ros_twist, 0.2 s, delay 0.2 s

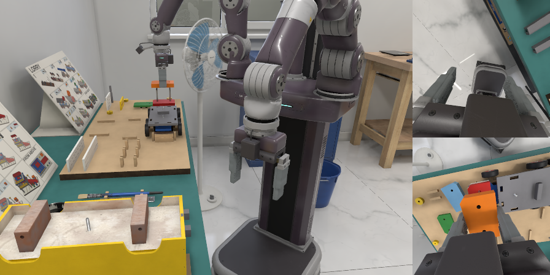R 148 -476 174, 0 0 -100, 71 70 0, 57. L 524 184 124, 0 0 -100, 0 -100 0, 94. Base. Camera 1049 458 483, -72 -57 -40, -62 79 1

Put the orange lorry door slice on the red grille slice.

right_twist: {linear: {x: -0.005, y: -0.002, z: -0.033}, angular: {x: 0.00, y: 0.00, z: 0.00}}
right_gripper: {position: 0.047}
left_twist: {linear: {x: 0.000, y: 0.000, z: 0.000}, angular: {x: 0.00, y: 0.00, z: 0.00}}
left_gripper: {position: 0.094}
cmd_vel: {linear: {x: 0.000, y: 0.000}, angular: {z: 0.00}}
